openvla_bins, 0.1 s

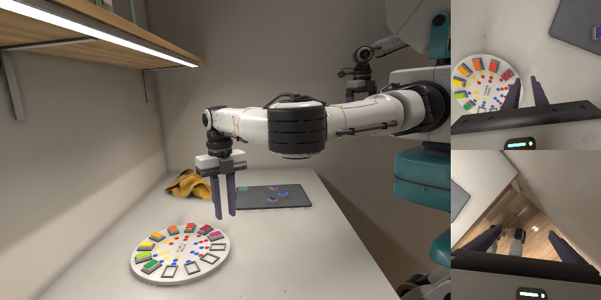R 547 -113 1105, 8 97 21, 85 -18 49, 128. L 0 171 750, 8 97 21, 91 -16 38, 28. Camera 1165, -8 -97 -21

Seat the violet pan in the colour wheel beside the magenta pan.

128 128 128 128 128 128 255 137 124 142 128 127 128 56
